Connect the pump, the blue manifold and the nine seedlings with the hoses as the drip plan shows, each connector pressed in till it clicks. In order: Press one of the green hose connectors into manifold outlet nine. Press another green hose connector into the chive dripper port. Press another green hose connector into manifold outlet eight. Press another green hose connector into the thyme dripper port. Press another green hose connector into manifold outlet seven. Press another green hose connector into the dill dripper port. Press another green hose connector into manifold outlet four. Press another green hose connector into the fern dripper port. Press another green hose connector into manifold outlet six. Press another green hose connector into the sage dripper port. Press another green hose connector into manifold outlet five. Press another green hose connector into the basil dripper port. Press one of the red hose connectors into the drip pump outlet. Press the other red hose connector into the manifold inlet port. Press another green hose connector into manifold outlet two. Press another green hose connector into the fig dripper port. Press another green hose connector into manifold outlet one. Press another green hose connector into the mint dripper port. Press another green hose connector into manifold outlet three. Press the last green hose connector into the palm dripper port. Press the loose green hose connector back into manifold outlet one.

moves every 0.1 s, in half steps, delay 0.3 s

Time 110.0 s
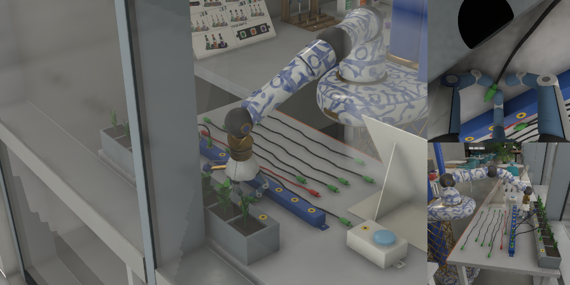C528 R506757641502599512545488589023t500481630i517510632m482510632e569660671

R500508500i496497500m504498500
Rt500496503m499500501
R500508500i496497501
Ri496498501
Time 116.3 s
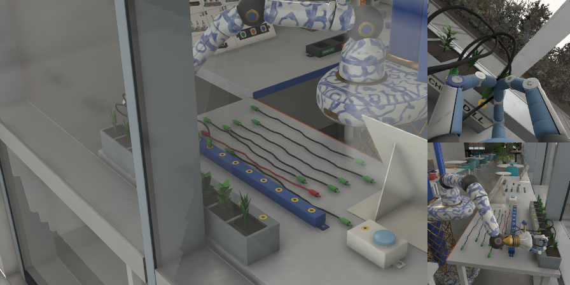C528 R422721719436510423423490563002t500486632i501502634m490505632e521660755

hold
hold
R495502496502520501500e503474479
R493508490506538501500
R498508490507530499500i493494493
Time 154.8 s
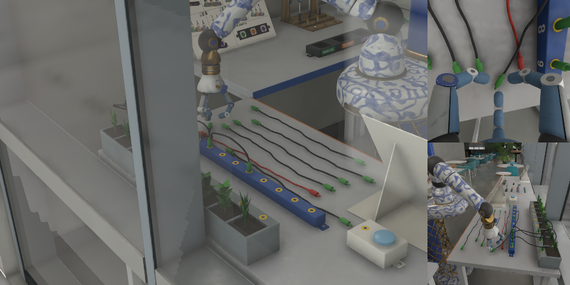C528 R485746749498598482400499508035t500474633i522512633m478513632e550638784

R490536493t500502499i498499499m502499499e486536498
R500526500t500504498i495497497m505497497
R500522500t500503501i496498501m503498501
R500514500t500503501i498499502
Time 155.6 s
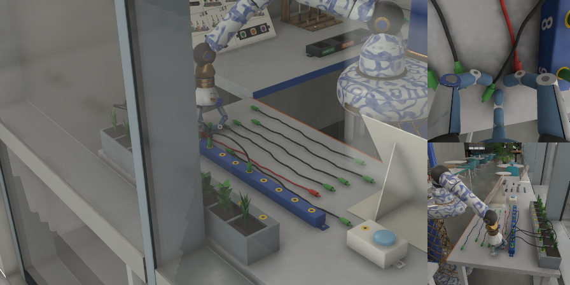C528 R480756747498598482400498505022t500479632i516508630m484509630e545648781

R507512499t500504500i497499501m503498501
Rt500499500i497499501m499500501
Ri497499501
R504512500i497499502
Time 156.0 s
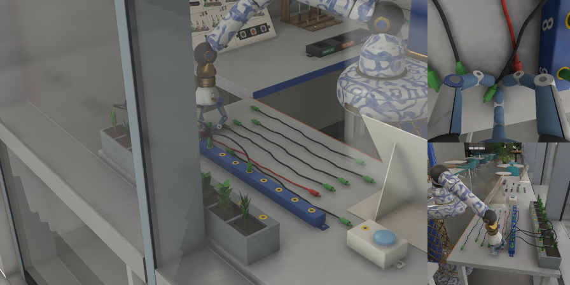C528 R481756747497598482400498505015t500484633i514507632m487508632e545648782

hold
R506514501i497499501
Ri497499501
R503512499
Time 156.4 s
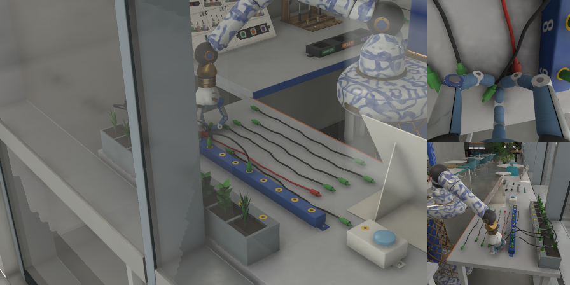C528 R481756747497598482400498505013t500483633i511506631m488508632e545647782

Ri498500502
Ri498500502
Ri497500502
Ri497499501
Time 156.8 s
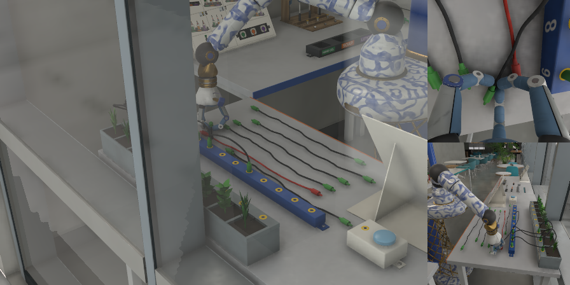C528 R482756747497598482400498505009t500483633i506502630m488508631e545647782

Ri496499501
Rt500504499i497498497m502498500
Rt500508496i493496493m507495496
Rt500510495i490494490m510493494
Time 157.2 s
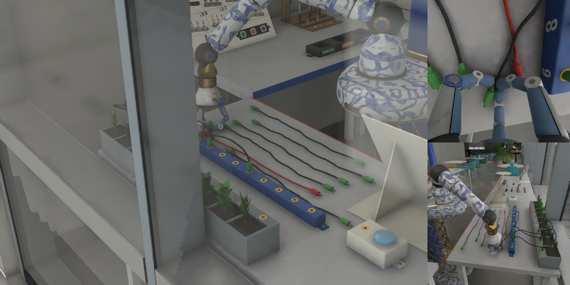C528 R482756747498598483400498505007t500483632i503502632m488508630e545647781

hold
hold
Rt500509496
Rm508495495
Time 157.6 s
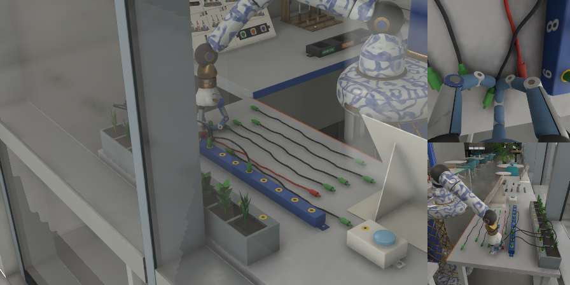C528 R482756747498599483400499505002t500485631i502501631m491506629e545647781

R500506500
R500502500i489493491
R500498500m508494494
R500492500t500509495
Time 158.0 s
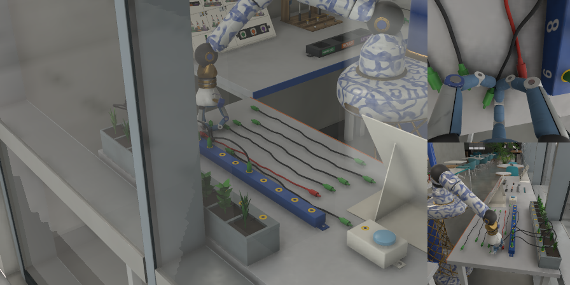C528 R482756747498599483400499505002t500486631i502502631m491506630e545647781

R500484500i488492490m509494494
R500476500m509494493
R502466501t500508496i490494492m507495495
R502456501t500505497i494496495m504497497
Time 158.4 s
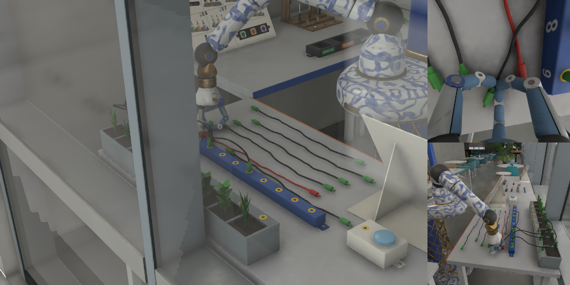C528 R482756747498599483400499505002t500486632i502502632m491506630e545647781

R503430497t500505498i494496496m503497498
R507398494
R521384483499506497500t500506497i493495494m504497497e538426500
R539390472500514496500t500507496i492494493m506496496e545422494
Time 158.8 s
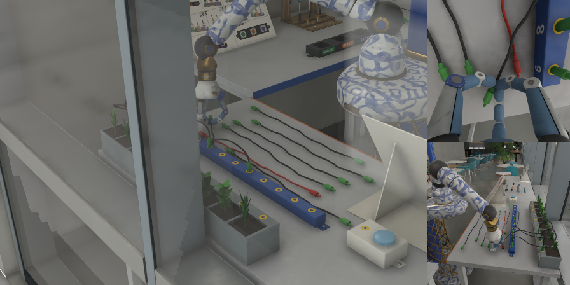C528 R482749747498598483400499505002t500486632i502502632m491506631e547642782

R560410451500526491500t500508495i490493492m507495495
R579430429500540487500t500509494i489493490m509494494
R581444410497550492500t500510494i488492489m510494493
R571448398497554503500t500511493i487492488m511493492
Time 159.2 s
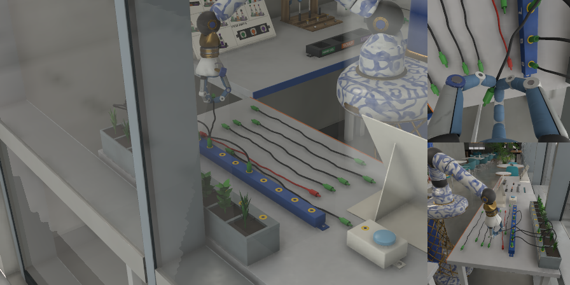C528 R486727744498598483400499509002t500486633i502502633m491506631e555627781

R545452393488554521500
R518456394477552540500
R487458399468548551500
R460460405460544552500
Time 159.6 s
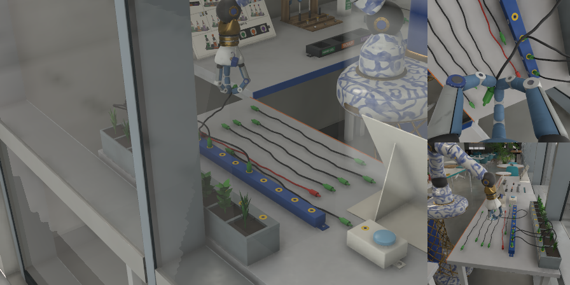C528 R500716729497598482407504536001t500486633i502502633m491506631e566610770

R438460405456536552500
R421460408452530551500
R409458416454524552500i486491488e490522398
R398460424459518556500e467540405
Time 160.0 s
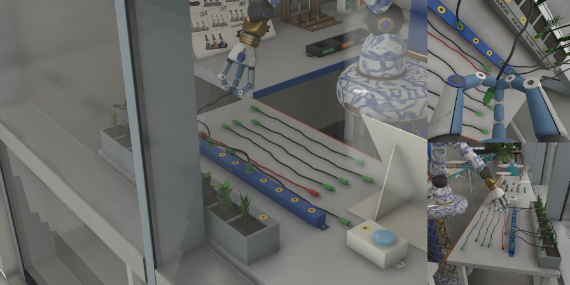C528 R499705705457586471430489571001t500487633i502502633m491506632e579599755

R393470426463510560500e442564416
R387486430468508565500t500511493
R396518439474506556500m511493491
R417556451483504543500
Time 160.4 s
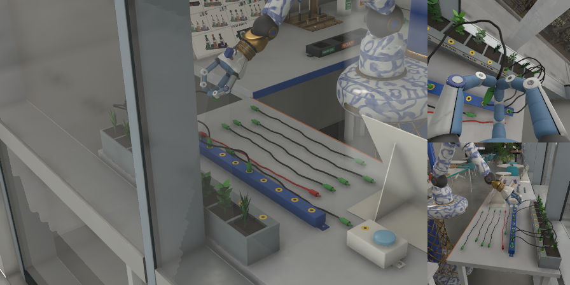C528 R480696686426553459447492585001t500487633i502502633m491506632e577603736

R442590469490502526500i486491487
R466616482496500514500
R485610493
R496582498
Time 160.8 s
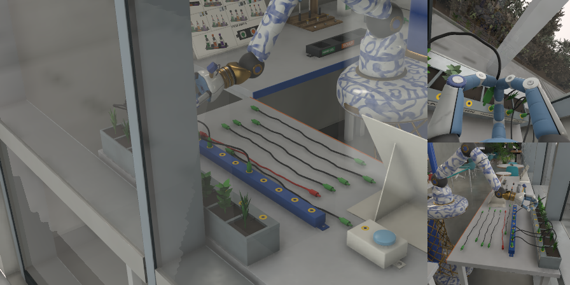C528 R459697674412516456454491588001t500487633i501502633m491506632e560623723

R500548500
hold
hold
Rt500510493i488492489m510494492
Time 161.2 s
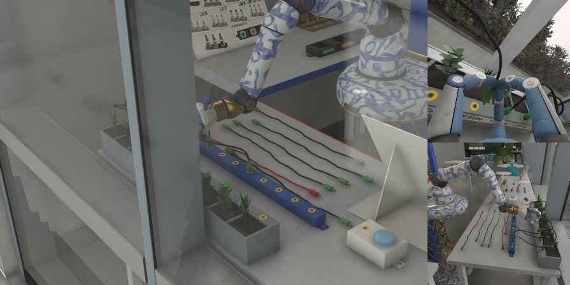C528 R455717671411510456455490589001t500487633i501502633m491506632e551643718

Rt500507496i491494493m506496496
Rt500506496i493495494m505497496
hold
hold
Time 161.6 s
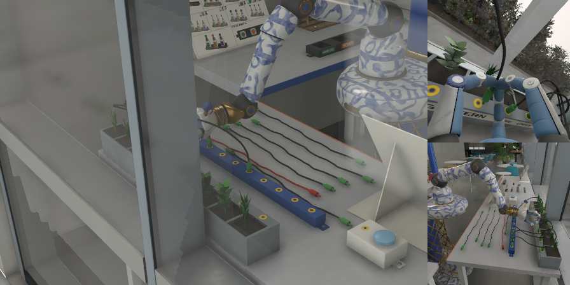C528 R455720671411510456455489589001t500487633i501502633m491506632e550645718

Rt500506496
hold
R500504500496500500500
R503510497487500500500
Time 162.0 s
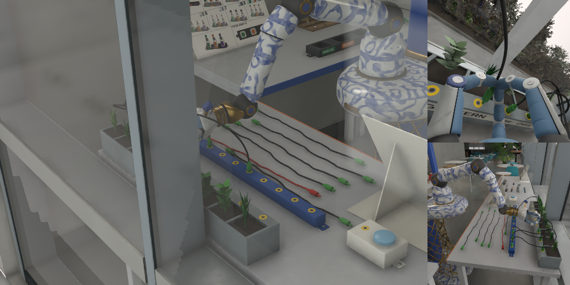C528 R455720671411510456455489589002t500487634i501502634m491506632e550645718

R502514496485500500500
R496516498489500499500
R492512498
R492512498
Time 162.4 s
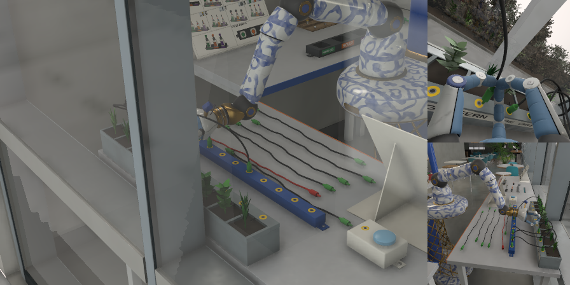C528 R455721671411508455455493589002t500487634i501502634m491506632e550646718

R492512498
R493512501
R497510501t500507496i492494493m506496496
R505508503t500508495i491493492m507495495
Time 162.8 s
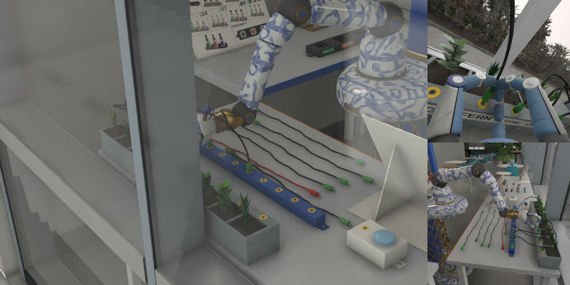C528 R454723671411506455455497589002t500487634i501502634m491506632e548650719

R514506504i489493490m508495494
R519506507t500509493i488492489m510494493
R519506507t500510493i487491488m511493492
R515508507t500511492i486491487m512493491
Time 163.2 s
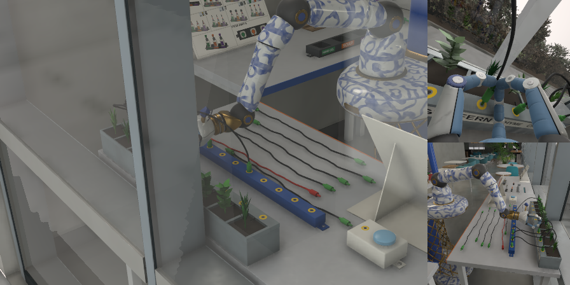C528 R453724671411506455455497589001t500487634i502502634m491506632e548652719

R509508504
hold
hold
hold
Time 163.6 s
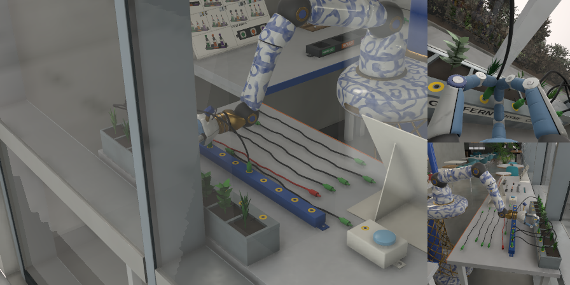C528 R455724672411506455455497589001t500487634i501502634m491506632e548650719

hold
R501506498527498508500e513496477
R502506496553496518500
R503504495567494522500
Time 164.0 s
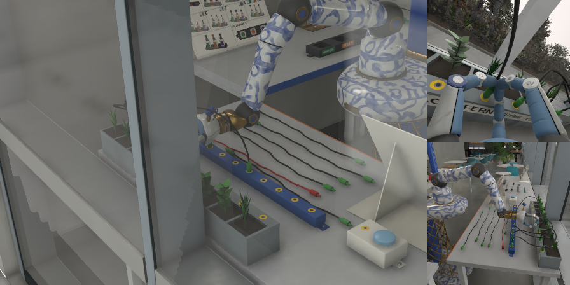C528 R456725672411506455455497589001t500487634i501502634m491506632e548650719

R501506498563494520500i487491487m511493491
R500506500541496512500t500508495i490493491m508495494
R502506501518500504500t500505497i494495495m504497497
R501508503
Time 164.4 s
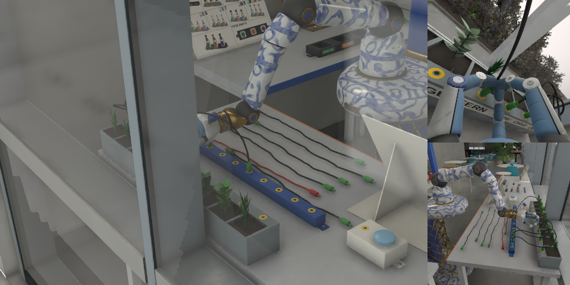C528 R456724671411509455454467583001t500487633i501502634m491506632e551649713

hold
hold
hold
hold
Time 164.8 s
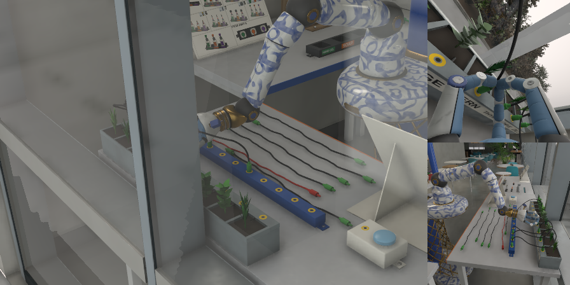C528 R456724671411512455456450575002t500487634i501503634m491506633e554647711

hold
hold
R503504503
hold
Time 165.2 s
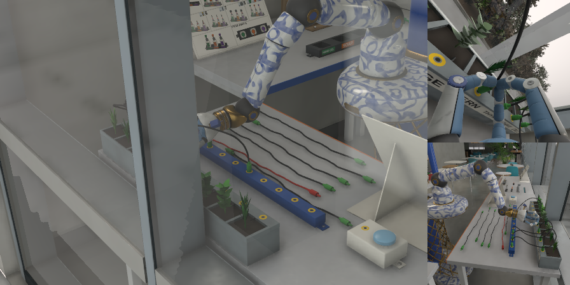C528 R456724671411512456456450575002t500488634i501503634m491506633e554647711

R503508503
R501512503
R501518503
R501522503i493494494m505497497
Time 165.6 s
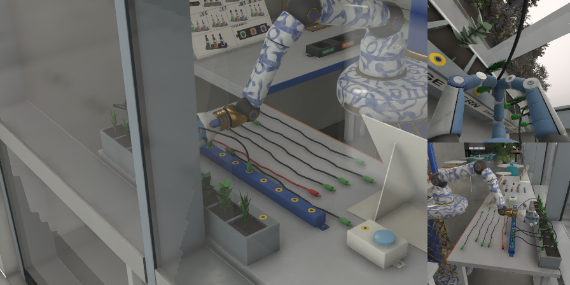C528 R457724671411513456456450575002t500488634i502503634m491506632e554647711

R502522501t500505496i491493492m506496496
R501522503
Ri489492491m506495496
Rt500503498i491493493m503497497
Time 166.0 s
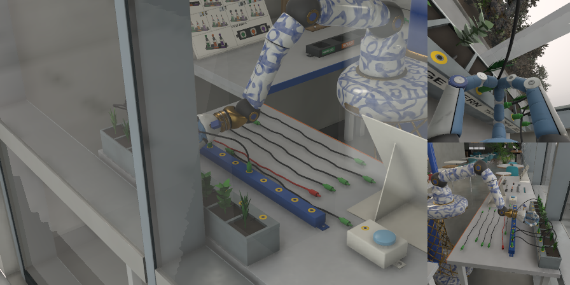C528 R457725671411512456456450575002t500489633i503503635m491506632e553648711

hold
hold
hold
hold
